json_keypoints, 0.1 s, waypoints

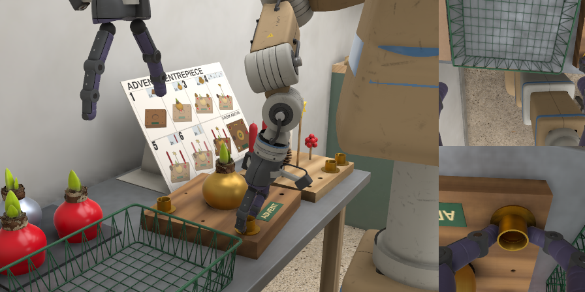R 306 -75 54, 26 0 -96, -1 100 0, 22, tips 0 -19 145, 0 20 145. L 372 173 336, 0 0 -100, 0 -100 0, 126, tips 0 75 146, 0 -74 147. Base. Camera -11 650 464, 44 -84 -31, -89 -46 0
{"right": {"points": [274.4, -75.5, 169.9, 306.3, -96.4, 54.2, 306.0, -54.2, 54.2], "thumb": [0.0, -18.8, 144.6], "index": [0.0, 20.0, 145.1]}, "left": {"points": [372.7, 173.5, 456.2, 372.4, 100.3, 336.3, 372.4, 246.4, 336.1], "thumb": [0.0, 74.6, 146.0], "index": [0.0, -74.0, 146.6]}, "base": [0.0, 0.0, 0.000]}

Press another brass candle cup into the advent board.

{"right": {"points": [274.8, -75.7, 173.8, 306.2, -89.0, 57.9, 306.1, -61.5, 58.0], "thumb": [0.0, 1.2, 136.5], "index": [0.0, -9.0, 132.6]}, "left": {"points": [372.7, 174.1, 456.9, 372.6, 101.1, 336.9, 372.6, 247.2, 336.8]}, "base": [-0.2, 0.1, -0.001]}
